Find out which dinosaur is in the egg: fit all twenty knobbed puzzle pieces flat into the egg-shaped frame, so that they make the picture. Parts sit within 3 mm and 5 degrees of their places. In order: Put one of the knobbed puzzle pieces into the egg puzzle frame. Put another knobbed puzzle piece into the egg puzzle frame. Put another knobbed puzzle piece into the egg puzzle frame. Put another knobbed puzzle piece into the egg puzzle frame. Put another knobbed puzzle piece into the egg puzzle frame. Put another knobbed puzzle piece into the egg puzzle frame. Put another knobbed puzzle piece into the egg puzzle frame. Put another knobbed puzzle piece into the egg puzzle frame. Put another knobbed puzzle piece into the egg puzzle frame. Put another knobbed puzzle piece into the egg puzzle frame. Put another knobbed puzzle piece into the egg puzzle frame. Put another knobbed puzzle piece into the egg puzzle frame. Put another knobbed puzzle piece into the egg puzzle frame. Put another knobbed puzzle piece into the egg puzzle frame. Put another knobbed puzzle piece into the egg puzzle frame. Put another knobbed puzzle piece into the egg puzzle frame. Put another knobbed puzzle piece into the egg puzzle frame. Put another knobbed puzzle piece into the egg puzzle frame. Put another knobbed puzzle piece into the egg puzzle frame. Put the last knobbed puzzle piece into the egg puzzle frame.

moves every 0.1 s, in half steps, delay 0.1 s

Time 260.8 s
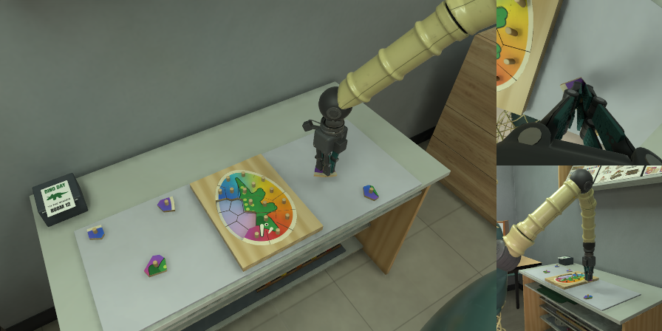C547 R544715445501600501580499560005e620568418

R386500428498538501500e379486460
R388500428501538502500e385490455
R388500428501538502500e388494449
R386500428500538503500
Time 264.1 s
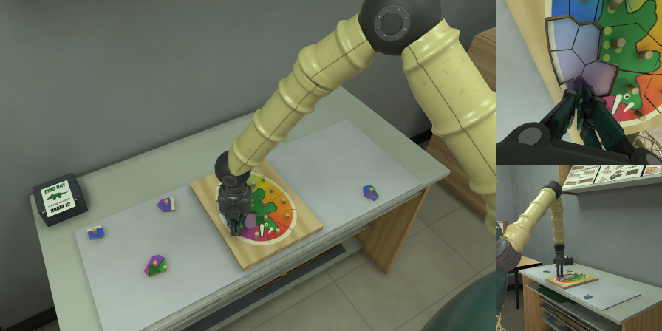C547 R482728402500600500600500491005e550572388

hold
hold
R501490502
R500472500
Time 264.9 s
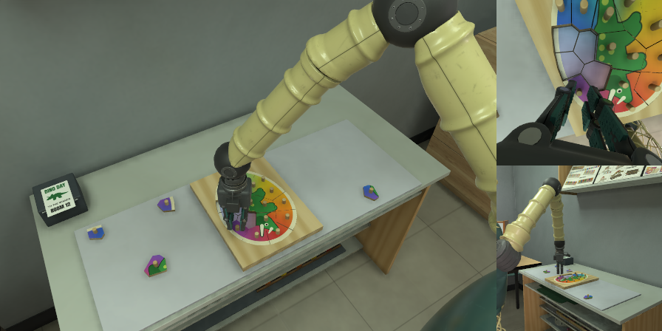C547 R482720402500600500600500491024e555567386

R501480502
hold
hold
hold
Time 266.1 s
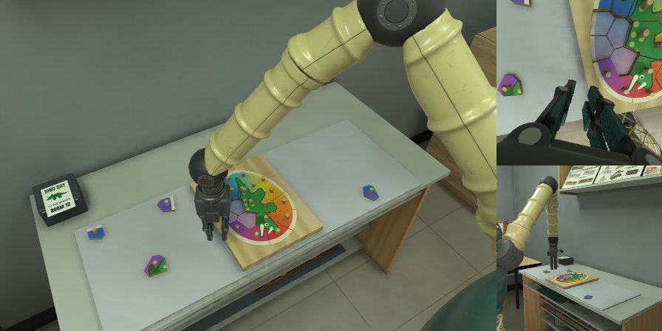C547 R467715388500600500600500503024e545565380

B500500525
hold
R503500503
hold
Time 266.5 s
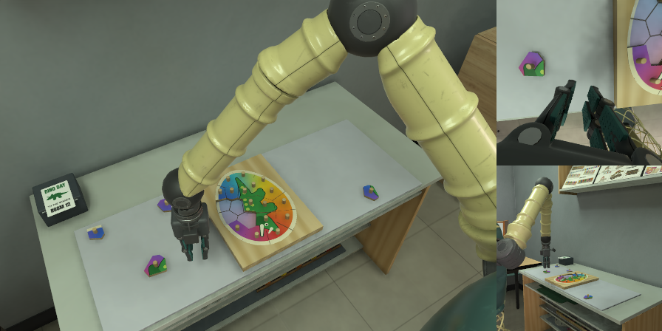C547 R458715376500600500599500511024e536565375

hold
hold
hold
R488502505
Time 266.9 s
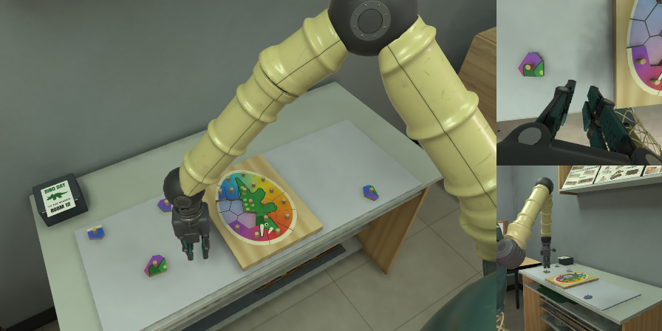C547 R458715377500600500599500511024e536565375

R473504508500498500500
R448508517500496500500
R426510525500494500500
R401510536500492500500e454560527
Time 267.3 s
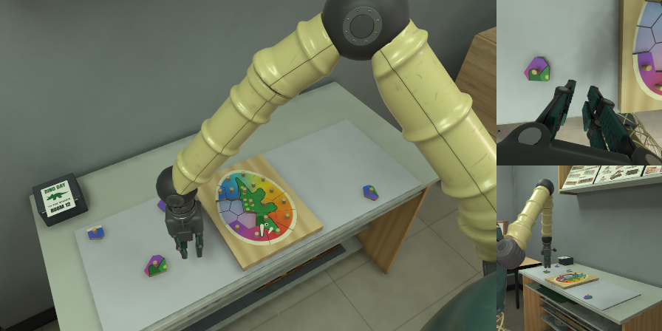C547 R454715378500600500599500512024e533568377

R385510542500490500500e449572529
R380506545500490500500e445578522
R377500542501490502500e444580515
R377498542501490502500e444586512
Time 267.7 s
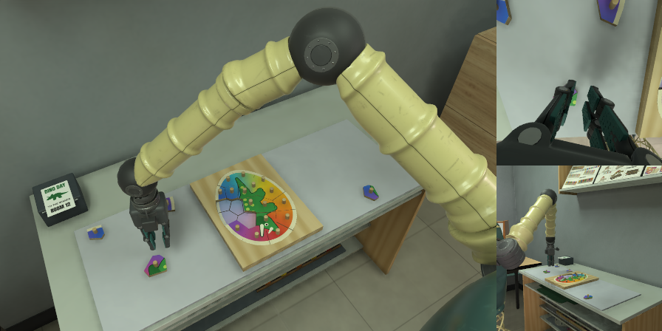C547 R429717387501600499598499519024e522583382

R378500543501490502500e442596506
R380506542500490503500
R383510539500490503500
R394518534503490503500
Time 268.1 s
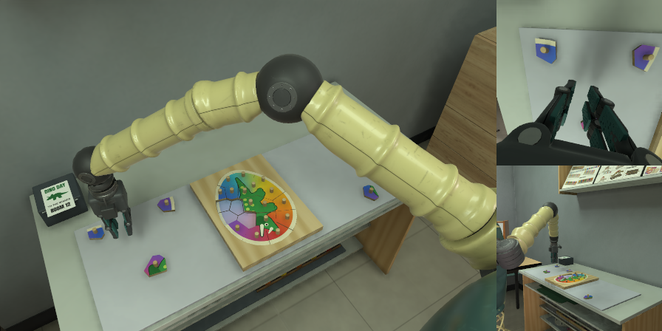C547 R403717396501600499596499526024e509605383

R410526528503492503500
R435532520503494503500
R461532513
R481520506
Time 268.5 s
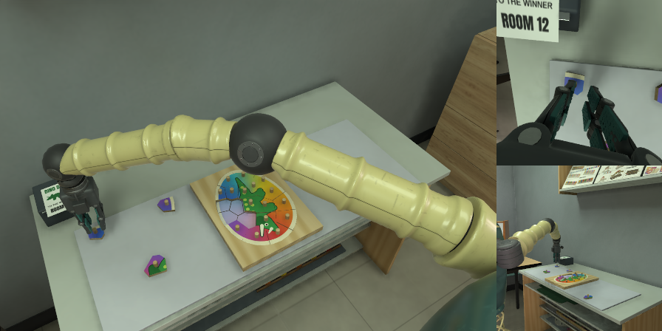C547 R384722403501600500595499532024e497632379

R494508502
R499500498
R500500497500498500500
hold
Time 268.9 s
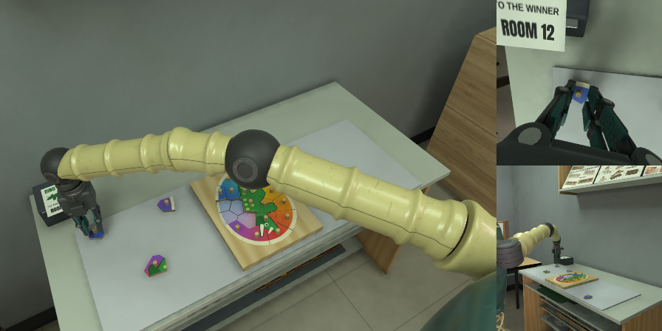C547 R381725404500600500595500532024e495637377

R500500500
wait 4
R500498500
hold
hold
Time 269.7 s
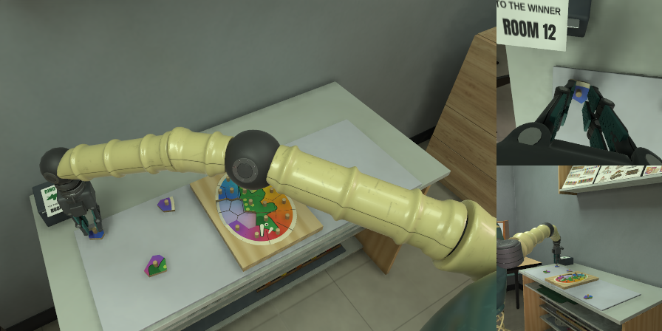C547 R381725403500600500594500533024e495638377

R499500498
R499504498
R500516497
R502524499498500501496
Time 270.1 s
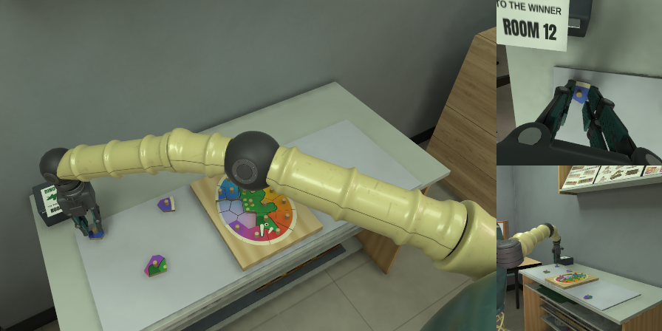C547 R381726403500600500594500533024e495638377

R502524499
R500516500
R499508498
R499504498500500500487
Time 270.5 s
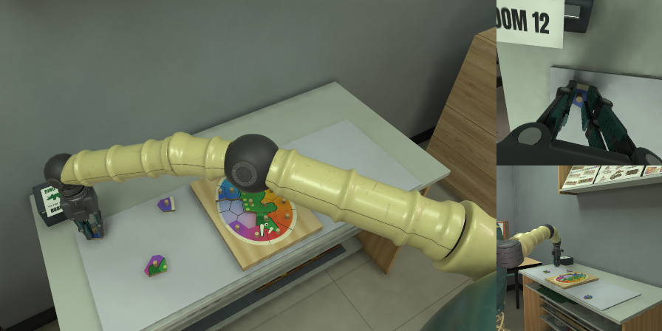C547 R381730403500600499594500533020e495641378

hold
hold
hold
R500490500
R500472500
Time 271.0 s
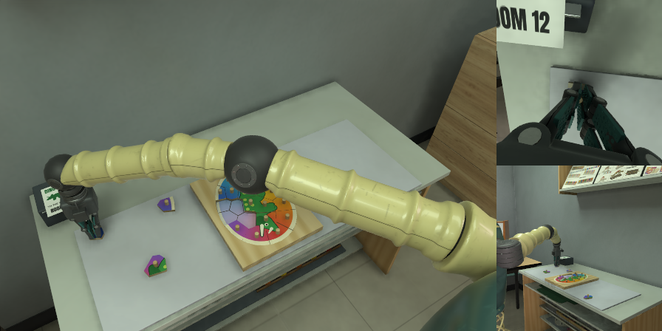C547 R381731403500600499594500533006e494641377

R507456502
R518450503502494499500
R538454509502484499500e534422529
R561464515500474500500
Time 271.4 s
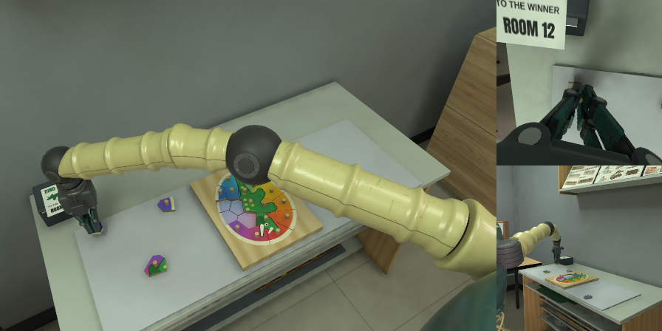C547 R383723403500600500594500535006e496634378

R586472522498464501500
R606476524499454498500
R619480526499448498500
R623490528499446498500e592418571
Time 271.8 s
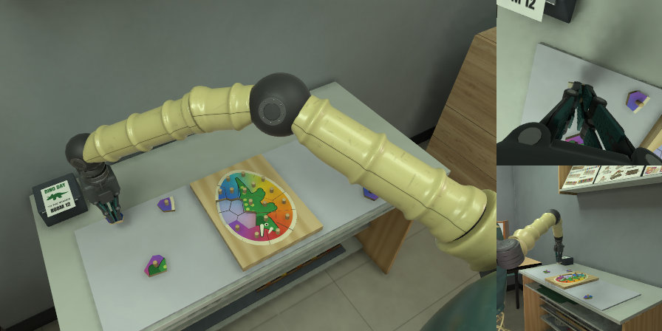C547 R400717408499600501582500558006e509611390

R626494531499446498500e595434574
R624498529499446498500e596446570
R623498528499446498500e595456566
R624500529500446497500e598464563
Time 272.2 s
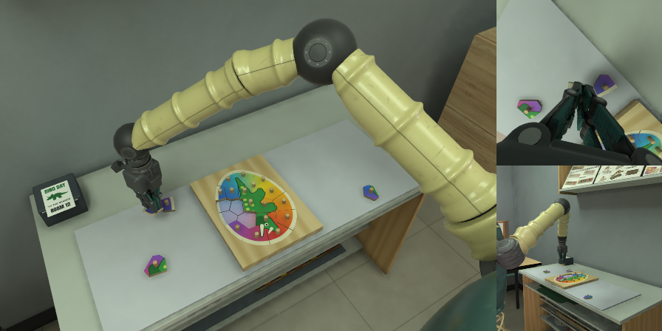C547 R426715414499600500552500585006e530595405

R624502529500448497500e600472562
R624504529500448497500
R617508527497450497500
R601514523497456497500
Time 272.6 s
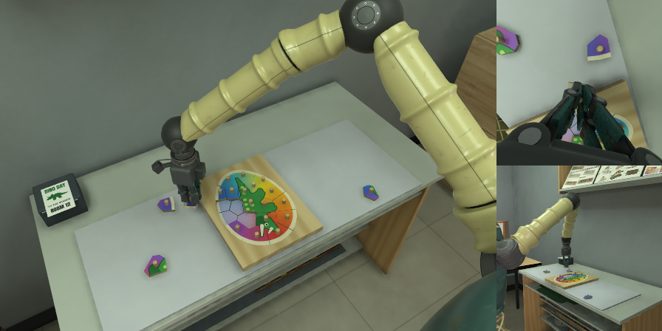C547 R453715420499600501515500599006e551587418

R577522518500466497500
R550522512500478497500
R527518506500488497500
R511518504e503512513
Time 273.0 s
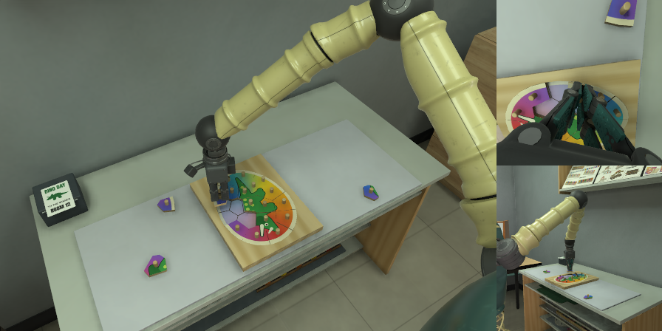C547 R470719424499600500488500599006e565587426

R501518502500498500500e498512510
R498512501
R500504500
hold
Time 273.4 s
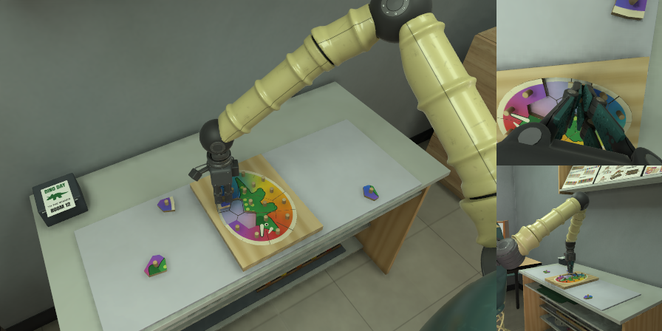C547 R472723425500600500486500599006e565589428

hold
hold
R499508498500506500500
R497514497500510500500
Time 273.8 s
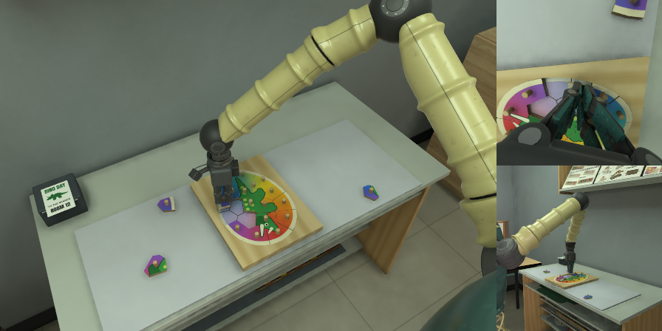C547 R472723425500600500486500599006e565589428

R499518498500508500500
R498518501
R498514504
R494510505
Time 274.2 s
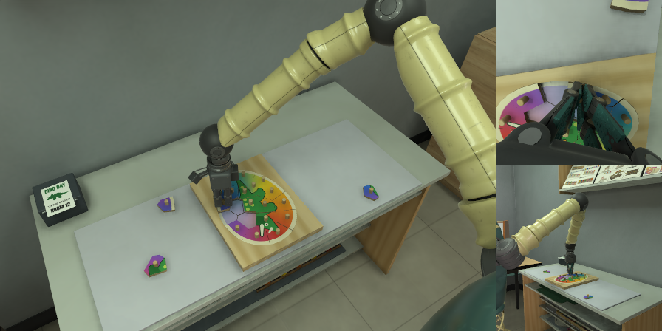C547 R471727425500600500491500600006e562590427

hold
R498502501
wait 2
R500502500500500500509
hold
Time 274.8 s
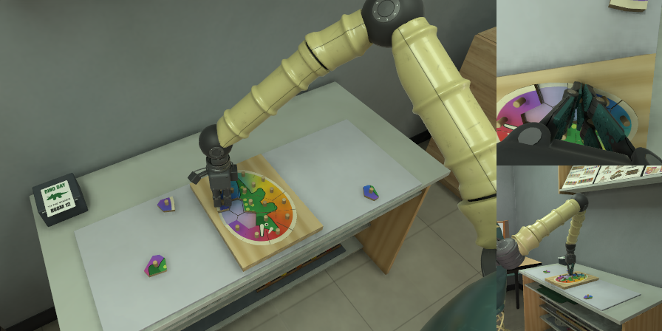C547 R471728425500600500491500600006e562591427

hold
hold
R499488498
R499470498
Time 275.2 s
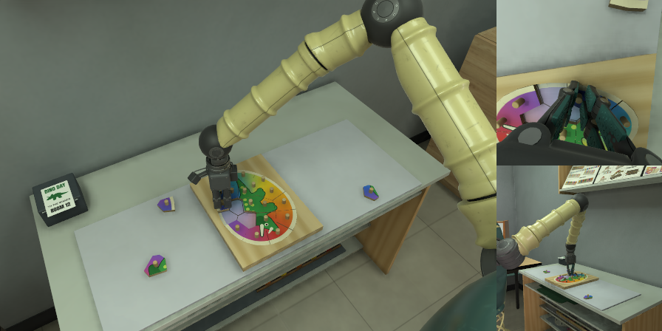C547 R471728426500600500491500600015e562591427

R507460499
R520462501e533480501
R541474504500504500509e545480506
R568482507500506500500e560476508
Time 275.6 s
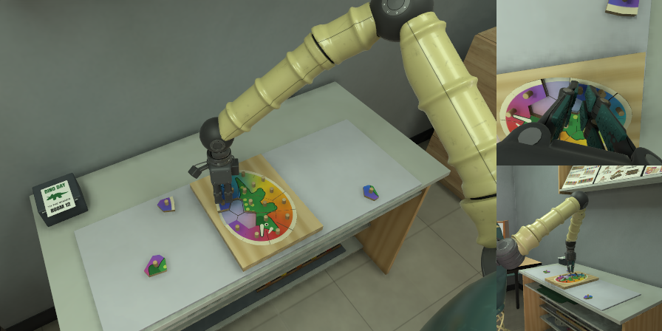C547 R472721426500600500491500600015e566587427

R596488509500506500500e579472511
R616490510502506499500e594470510
R627492511500508500500
R634496513499510498500
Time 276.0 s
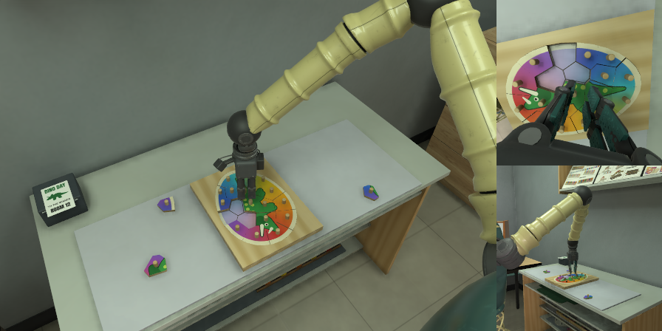C547 R492718428499600500496500600024e583581429

R634496513500508497500e612478503
R634496513500508497500e616484499
R634498513500510497500e618486492
R634498513500510497500e617490488
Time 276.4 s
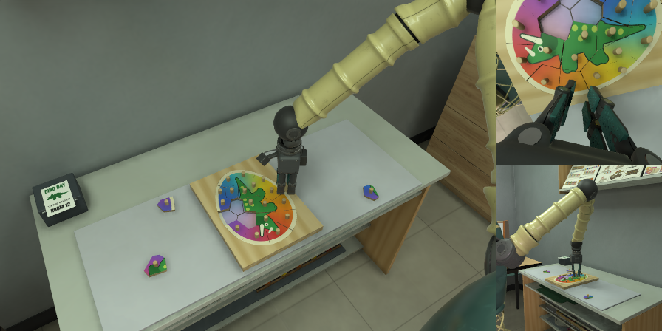C547 R520717431499600500502500600024e608576430

R632500514500508497500
R631500515500508497500
R631508513500508497500
R632518511500510497500e546454446
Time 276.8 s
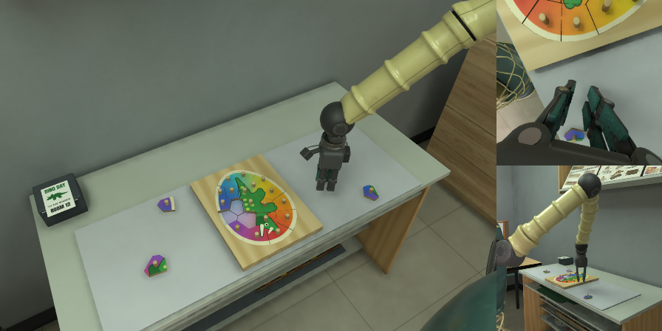C547 R549717435499600500509500600024e635574426

R623522512500508497500e486428435
R604518512502508496500e456430441
R580518509e446450460
R555520508502504499500e445470480
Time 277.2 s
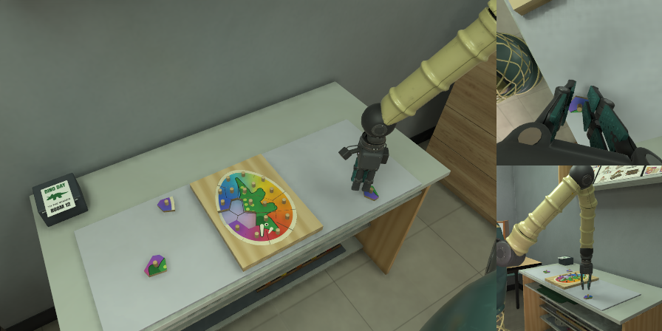C547 R573721437499600499514501599024e639564415

R529518506e455484494
R510508502e475494498
hold
hold
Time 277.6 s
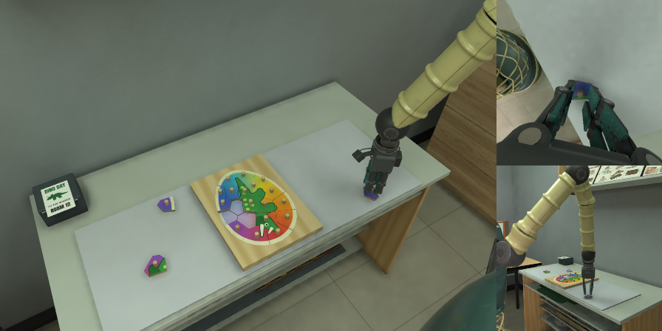C547 R583725438499600500516500599024e631560412

hold
R498512501e478502509
R498522501500500500496e459506514
R498524501e462508515
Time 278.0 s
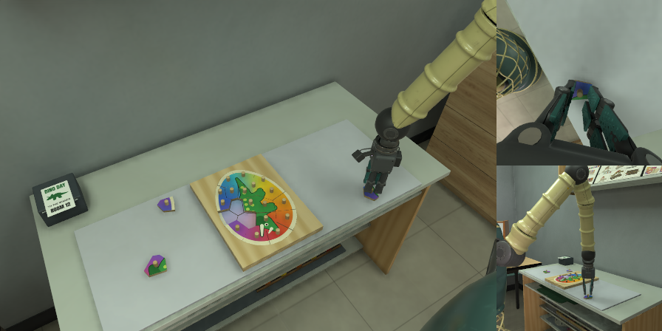C547 R583726439499600500516500599024e629560413

R500520500e475508511
R502512499e485506508
R502506499500500500487e491504505
R500502500e497502503
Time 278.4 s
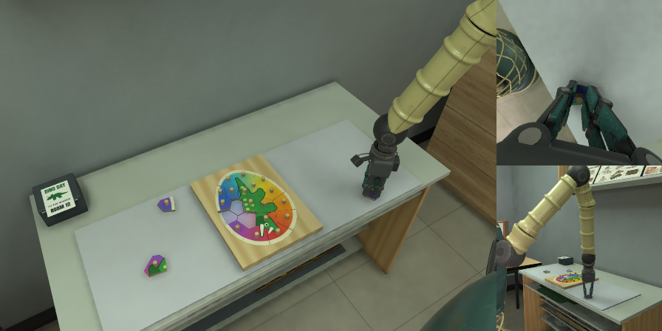C547 R583731439500600500516500599020e623561416

Re498500501
hold
R500496500
R499480498e522492486
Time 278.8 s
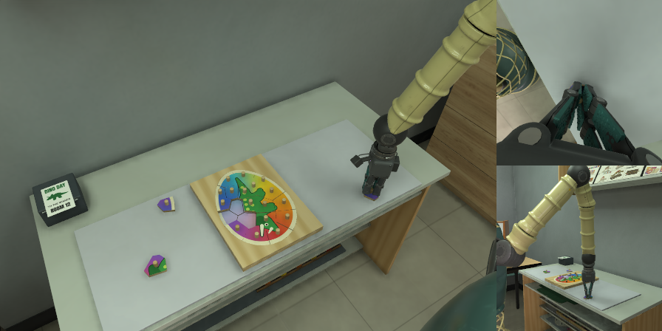C547 R583731439500600500516500599006e622561416

R499462498e536482474
R489452496e521474466
R473452494e495472467
R448462492500502497500e475478477
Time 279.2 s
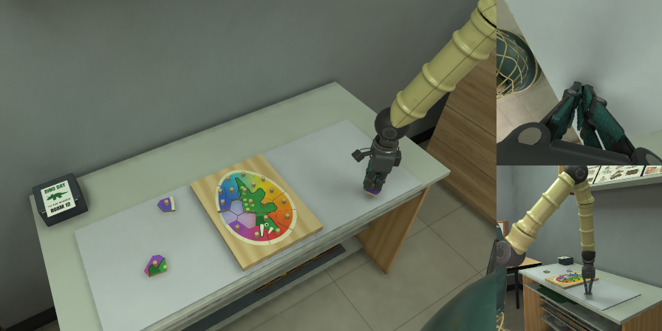C547 R582724439499600500516500599006e627558411

R425470491e461488489
R403478487500502500500e444494496
R388482484
R381488483498502501500
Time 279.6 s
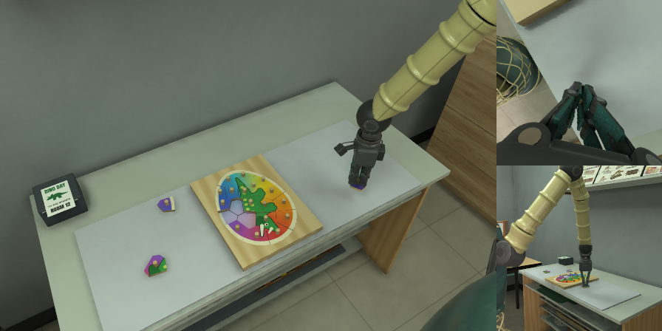C547 R567717436500600500518500598006e618554407

R381492483498504501500
R381496483
R381498483501502502500
R378498482500502503500
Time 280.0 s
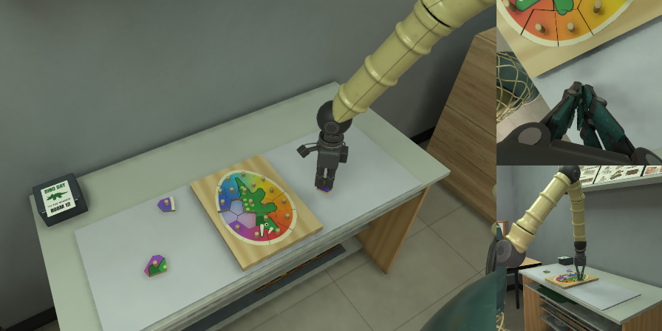C547 R541715432501600500520500598006e599555407

R378500482500502503500
R379502484500504503500e422524502
R379502484
R380502485498502501500
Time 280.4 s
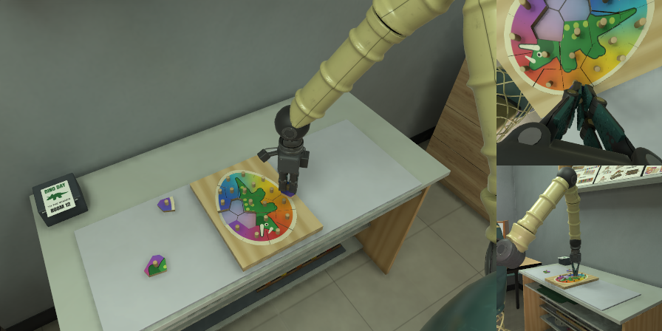C547 R515715428501600500522500598006e580559406

R383504486498502501500
R395512486501502502500
R414518488501502502500
R441518491
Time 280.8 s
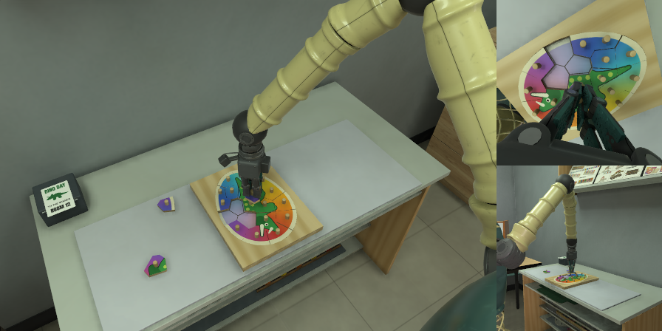C547 R490717424501600500523500597006e563565404

R465518496500502503500
R484518500
R494518500
R498514501
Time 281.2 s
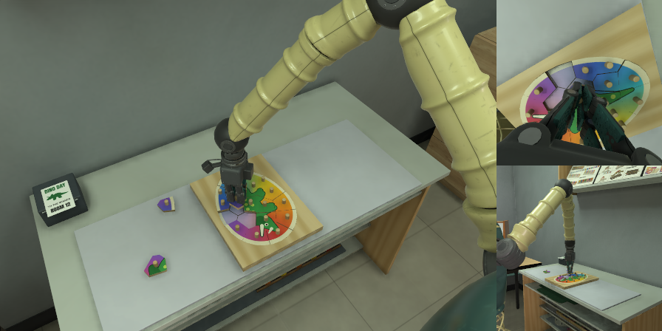C547 R481720423501600500524500597006e555570404

R501506502
R501502502
hold
hold
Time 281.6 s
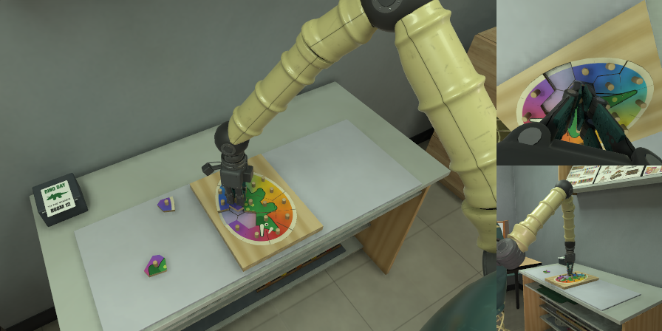C547 R481723423500600500524500597006e554571404

hold
R502506499
R500514497
R500520497
R500520500
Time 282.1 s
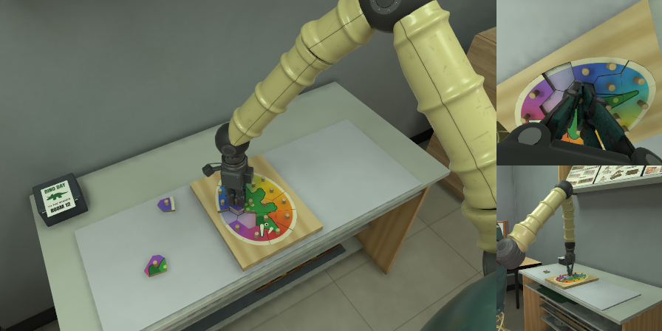C547 R481725423500600500524500597006e553572405

R501514504
R501508507
R500504506
hold
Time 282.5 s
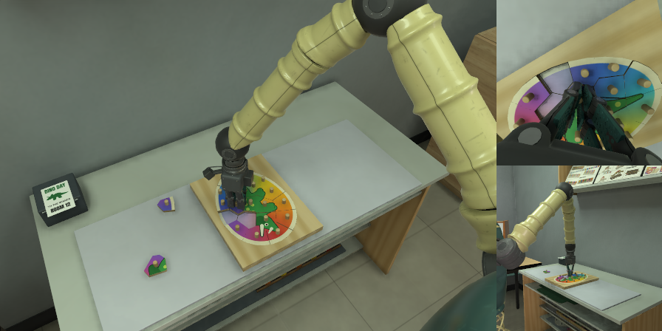C547 R481728424500600500524500597006e551574406

hold
hold
R500500497
hold
hold
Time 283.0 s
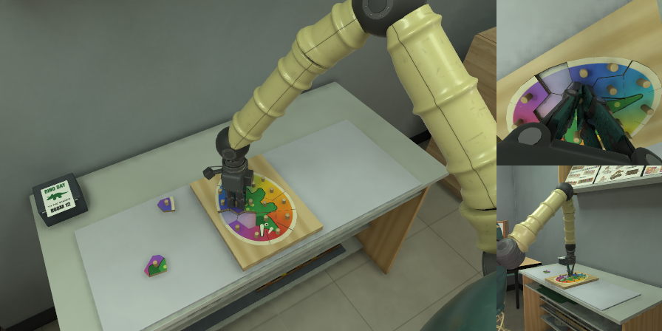C547 R481728424500600500524500597006e551574406

R499500498
hold
hold
R500500500500500500509
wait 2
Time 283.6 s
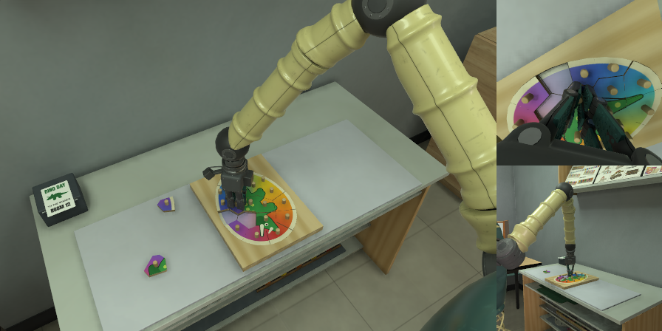C547 R481728424500600500524500597013e551574405

hold
R499496498
R499480498e514490501
R499464498e523482499
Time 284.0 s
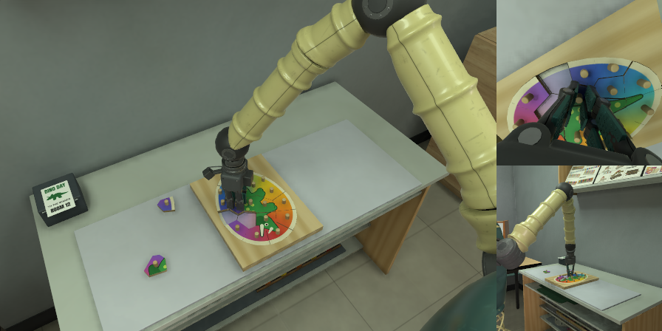C547 R481728424500600500524500597015e551574405

R490460501500490500500
R473468503500478500509
R446478505500458500500
R420486506500438500500
